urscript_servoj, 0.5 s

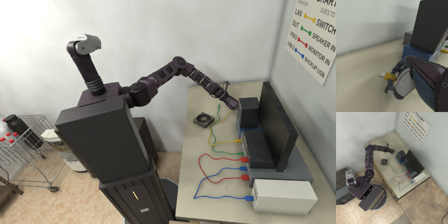R joints 94 45 131 79 -27 10 -16, 136 -721 911, 12 -60 -79, -98 -19 0, 5, tips 14 26 91, 16 49 92, 6 38 53, -8 34 48, -18 35 43. Torso joints 709. Base. Camera -642 -239 1632, 79 -4 -62, -19 -97 -18
servoj([1.6423, 0.7809, 2.2829, 1.3801, -0.4715, 0.1699, -0.2867])
rq_move(239)
set_thumb([0.014, 0.026, 0.091])
set_index([0.016, 0.049, 0.092])
set_middle([0.006, 0.038, 0.053])
set_ring([-0.008, 0.034, 0.048])
set_little([-0.018, 0.035, 0.043])
set_torso([0.709])
set_base([0.000, 0.000, 0.0000])

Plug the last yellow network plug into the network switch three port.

servoj([1.7004, 0.5828, 2.1838, 1.7430, -0.4092, 0.0365, -0.2067])
rq_move(255)
set_thumb([0.015, 0.032, 0.088])
set_index([0.017, 0.042, 0.089])
set_little([-0.018, 0.034, 0.043])
set_base([0.000, 0.000, 0.0001])
